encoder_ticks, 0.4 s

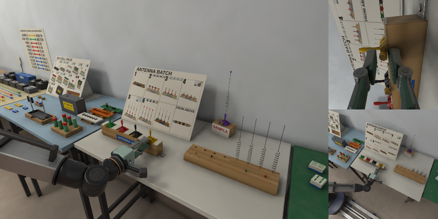R joints -32 67 137 137 104 -60 157, 625 587 60, 0 100 0, -6 0 -100, 19. Torso joints 652. Base. Camera 1034 119 476, -51 76 -41, 83 55 -2
1683,2814,137,137,3228,1360,3838,19,652,0,0,2048

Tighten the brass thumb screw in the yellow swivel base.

1683,2814,137,137,3230,1359,3270,19,652,0,0,2048
